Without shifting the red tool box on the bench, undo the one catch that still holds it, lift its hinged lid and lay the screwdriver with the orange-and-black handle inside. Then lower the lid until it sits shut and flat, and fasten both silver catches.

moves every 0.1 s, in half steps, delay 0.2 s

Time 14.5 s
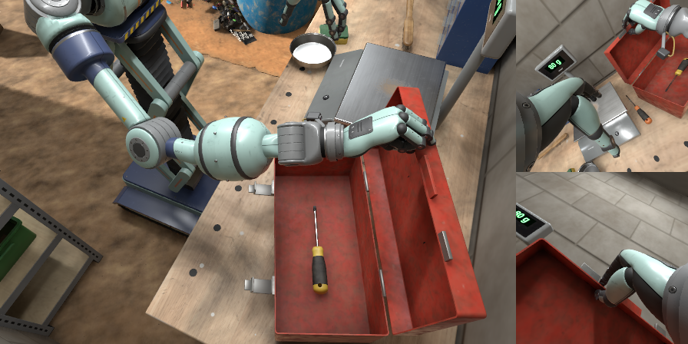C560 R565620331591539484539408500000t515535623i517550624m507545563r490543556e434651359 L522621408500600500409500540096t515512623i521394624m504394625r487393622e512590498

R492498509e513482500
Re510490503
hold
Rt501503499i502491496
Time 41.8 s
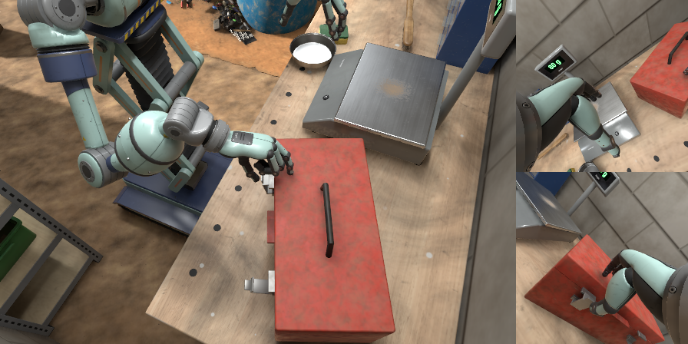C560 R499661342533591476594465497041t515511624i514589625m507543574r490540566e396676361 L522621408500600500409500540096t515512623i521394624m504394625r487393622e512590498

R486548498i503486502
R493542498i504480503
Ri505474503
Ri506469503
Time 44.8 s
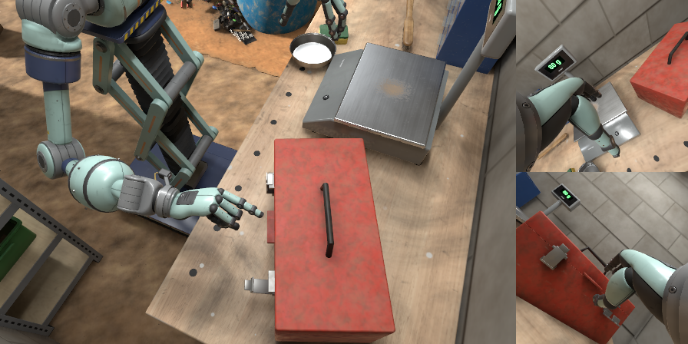C560 R482668314573562471564423498035t515524624i514603624m507543574r490540566e364681370 L522621408500600500409500540096t515512623i521394624m504394625r487393622e512590498

R503526418494504469500i500497500
R514520419496502468500i500497500
R517510432497502472500
R511504459498502481500i500498500
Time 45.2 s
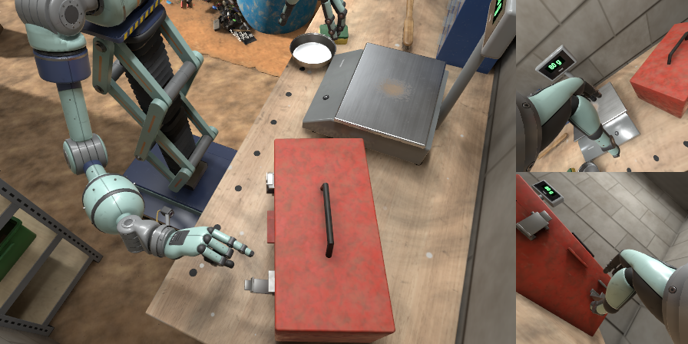C560 R481675297582545466548412498043t515512624i515598626m507543574r490540566e380687377 L522621408500600500409500540096t515512623i521394624m504394625r487393622e512590498

R502498483i500498500
Ri500497500
Ri500497500
Ri500497500
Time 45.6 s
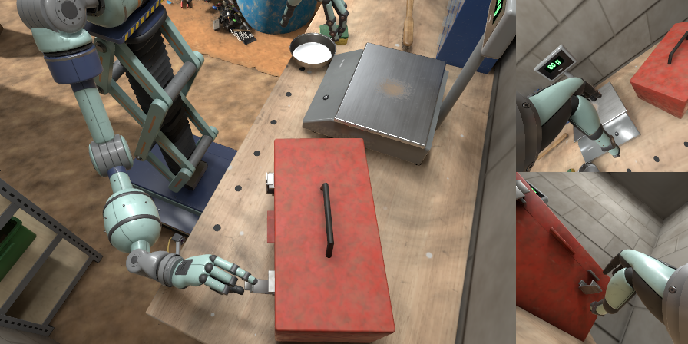C560 R484676287588532465534406499042t515512624i515595626m507543574r490540566e394685374 L522621408500600500409500540096t515512623i521394624m504394625r487393622e512590498

hold
Ri500498500
Ri500497500
R497498502i500497500
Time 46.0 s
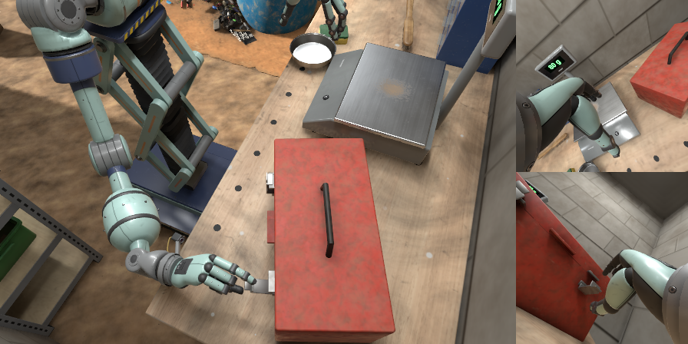C560 R484676287588532464534406499040t515512624i515591626m507543574r490540566e394685374 L522621408500600500409500540096t515512623i521394624m504394625r487393622e512590498

Ri500497500
Ri500497500
Ri500497500
Ri500497500
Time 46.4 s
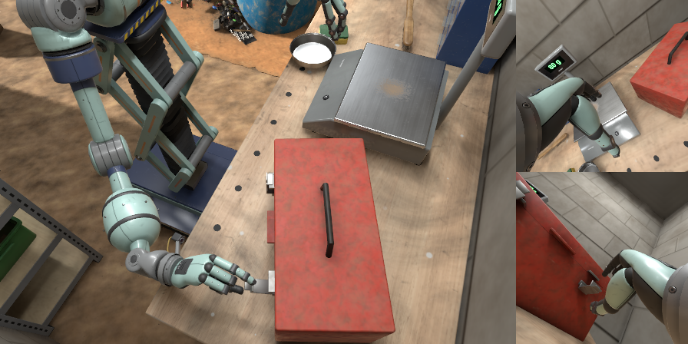C560 R484676287588532464534406499039t515512624i515588626m507543574r490540566e394685374 L522621408500600500409500540096t515512623i521394624m504394625r487393622e512590498

Ri500497500
hold
R504494502t500497500i500500499
R520484503i500501500
R530468503500500503500
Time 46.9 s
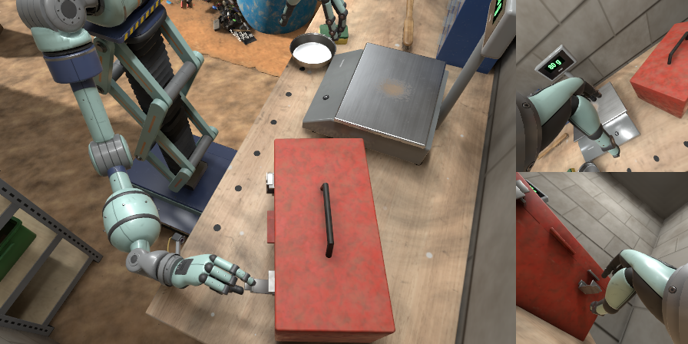C560 R484676287588532464534406499036t515512624i515583626m507543574r490540566e394685374 L522621408500600500409500540096t515512623i521394624m504394625r487393622e512590498

R522452503501500514500
R510446503501500527500
R507454502501500534500
R514464502500500540500
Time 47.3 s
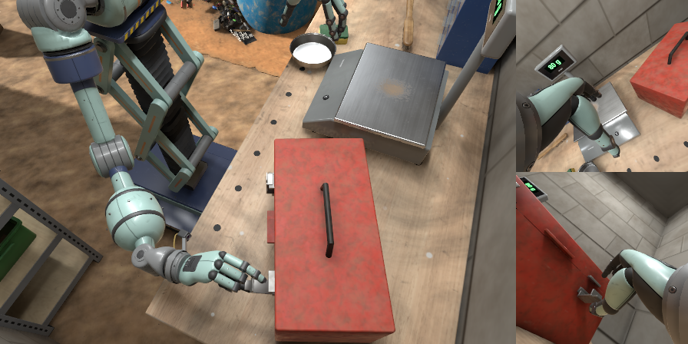C560 R489671287586536465538408499040t515509624i515584626m507543574r490540566e394683371 L522621408500600500409500540096t515512623i521394624m504394625r487393622e512590498

R518476501501500542500e468426411
R521482502501500542500t500502501
R521486502501500542500
R520486500503502543500
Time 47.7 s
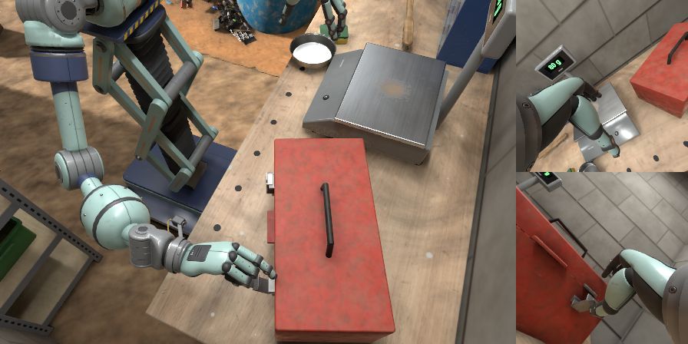C560 R492664287573559465563422499041t515508624i515584626m507543574r490540566e381672356 L522621408500600500409500540096t515512623i521394624m504394625r487393622e512590498

R520488500503502543500t501502500
R517486500501502542500t500499500
R514484499502500539500t501505500i501493500m500500499r500500499
R508488501501500532500t500506500i501492500m500500498r500500498
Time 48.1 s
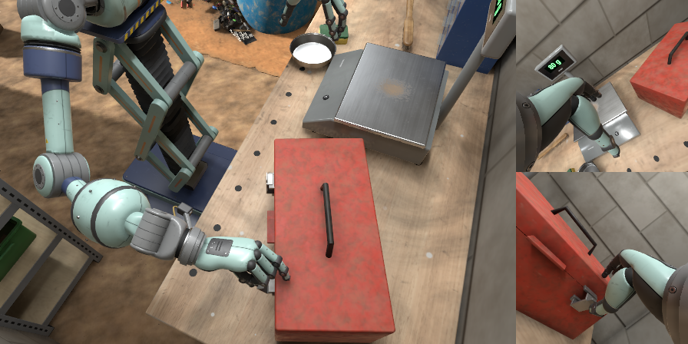C560 R497662287551579466584445498040t515509625i515584626m507543574r490540566e383660345 L522621408500600500409500540096t515512623i521394624m504394625r487393622e512590498

R498504501500500517500t500508499i501491499m500500497r500500497
R487522502500500507500m500500497
R481536502t500505499i501494499r500501498
R480546500t500504500i501490500m500500497r500501498
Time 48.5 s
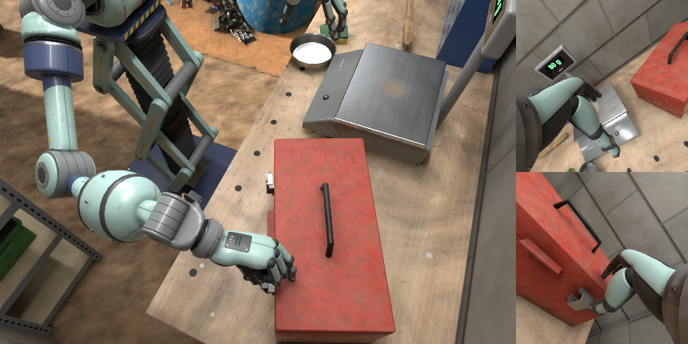C560 R499660287533588466593464497034t515513625i515582625m507544572r490540564e390652340 L522621408500600500409500540096t515512623i521394624m504394625r487393622e512590498

R480554500t500502500i502488501m500500497r500500497
R482556499t500491500i503493501m500500505r500499504
Ri504488501
Ri505482502
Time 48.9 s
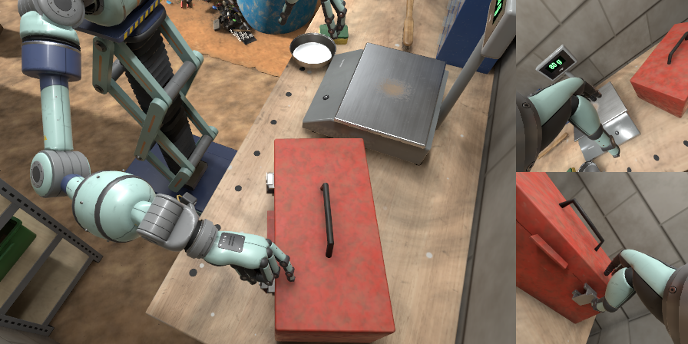C560 R496662288535587465593462498035t515519624i511594624m507544568r490541561e387654341 L521621409500600500409500540096t515512623i521394624m504394625r487393622e512590498

Ri506476503
Ri507473503
Rt500501500i507471502
R498542497t502517500
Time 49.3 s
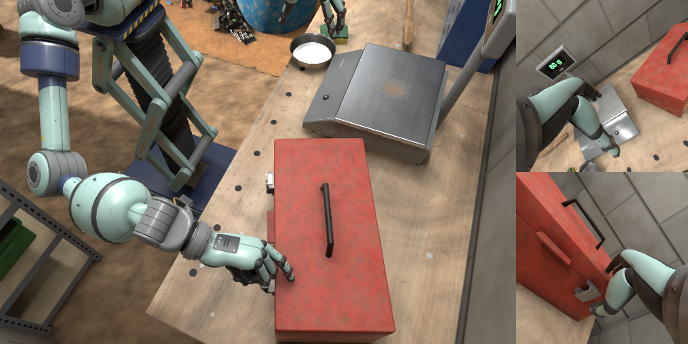C560 R495663288536586465592461498047t515509624i511600623m507543574r490540566e385654341 L521621409500600500409500540096t515512623i521394624m504394625r487393622e512590498

Rt502521501i507472502
Rt503524499
Rt503524497
Rt503526493
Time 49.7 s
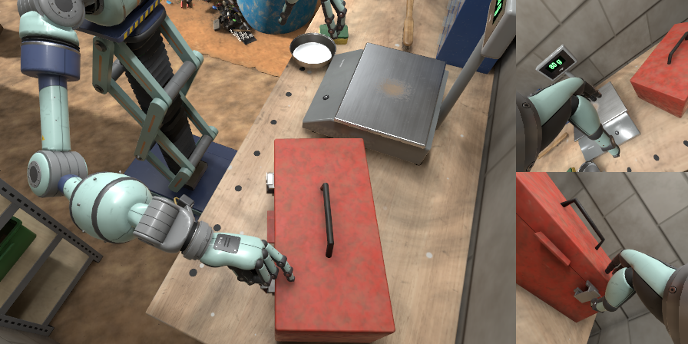C560 R495663288537586465592460498034t516522625i512598623m507544574r490540566e385654341 L522621409500600500409500540096t515512623i521394624m504394625r487393622e512590498

Rt501528490
Rt499528489
Rt498528487
Rt498527486
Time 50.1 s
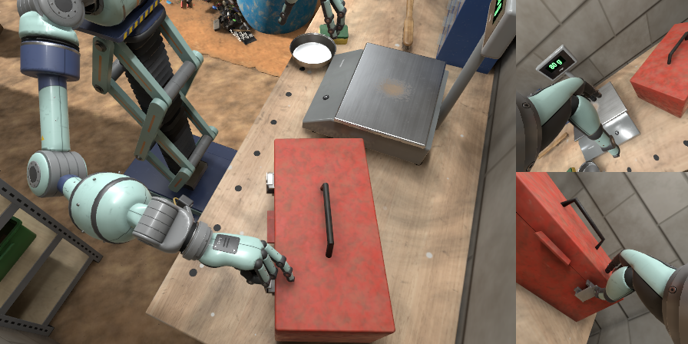C560 R495663288536586465592460498015t518541623i512600623m507544574r490540566e385654342 L521621409500600500409500540096t515512623i521394624m504394625r487393622e512590498

Rt499526486
hold
hold
R499520498503500508500t501501499i505472503
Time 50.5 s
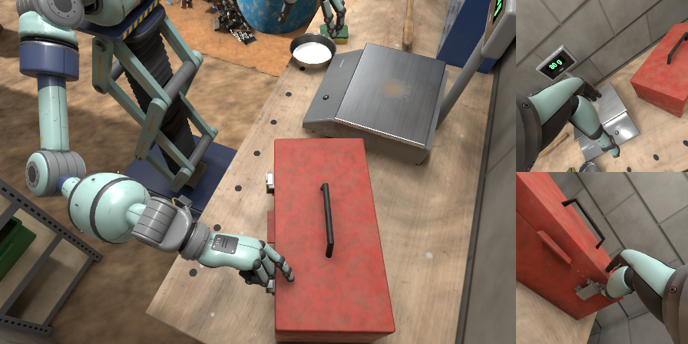C560 R494664288536586465592461498005t512552620i512602623m507544574r490540566e385654342 L521621409500600500409500540096t515512623i521394624m504394625r487393622e512590498

R491498502501500504500t500500499i503487502
R478476501501500502500t500499500i499502499
R460456503500500500500
R431432505t500496502i499508499
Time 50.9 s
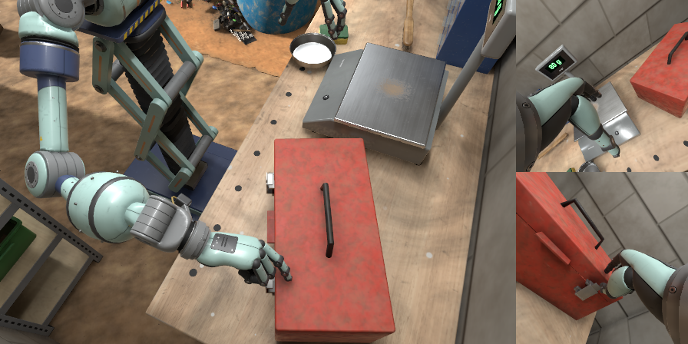C560 R494662288536587465592461497002t512553619i514596624m507544574r490540566e384654341 L522621408500600500409500540096t515512623i521394624m504394625r487393622e512590498

R408424507t501485503i501503501
R402426506t502476504i502502502e451472492
R411434505t502471503i502503500e462478496
R431450505t502472502
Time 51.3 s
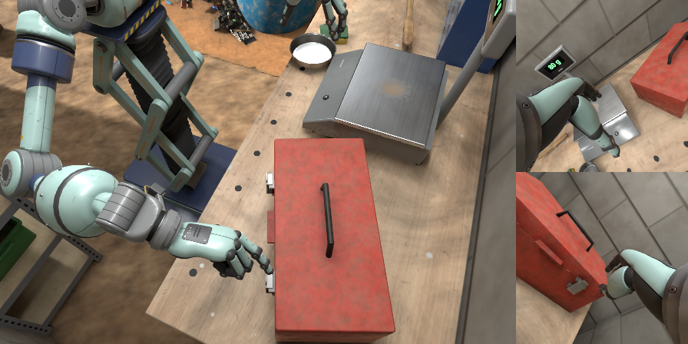C560 R482651288536586464592461498011t512548621i513603623m507544574r490540566e372648339 L522621408500600500409500540096t515512623i521394624m504394625r487393622e512590498

R452466503t501474501
R472482503t501477500i501500500
Rt500481500
Rt500485499
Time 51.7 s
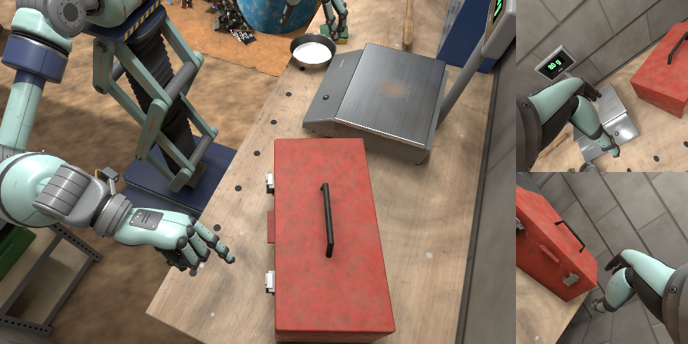C560 R467640289535586464592461498047t515513625i515606623m507544574r490540566e363645339 L522621408500600500409500540096t515512623i521394624m504394625r487393622e512590498

Rt500489498
hold
hold
hold
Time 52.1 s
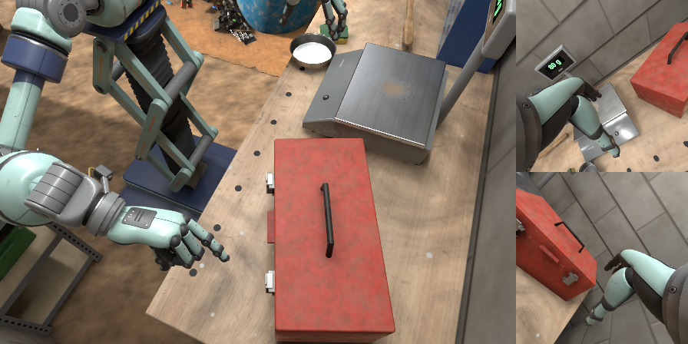C560 R466639289536586464592461498068t515491624i515605623m507544574r490540566e362645339 L522621408500600500409500540096t515512623i521394624m504394625r487393622e512590498

hold
hold
hold
hold
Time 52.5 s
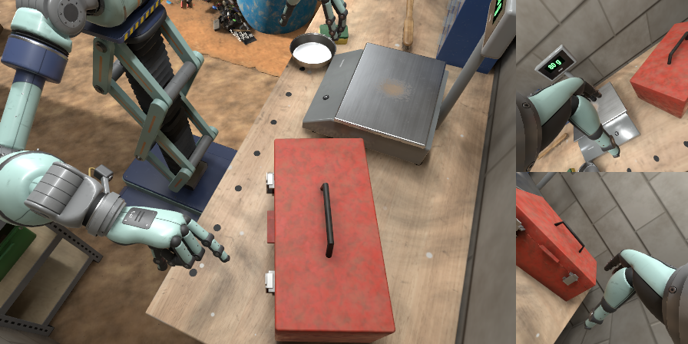C560 R466639289535586464592461498071t515488623i515605623m507544574r490540566e362645339 L522621408500600500409500540096t515512623i521394624m504394625r487393622e512590498

hold
hold
hold
hold
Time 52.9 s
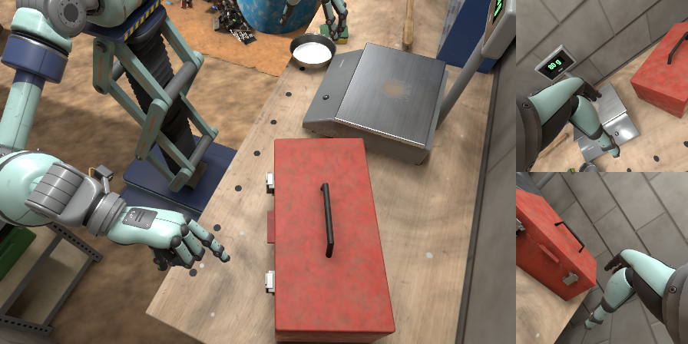C560 R466639289535586464592461498071t515488623i515605623m507544574r490540566e362645339 L522621408500600500409500540096t515512623i521394624m504394625r487393622e512590498

done
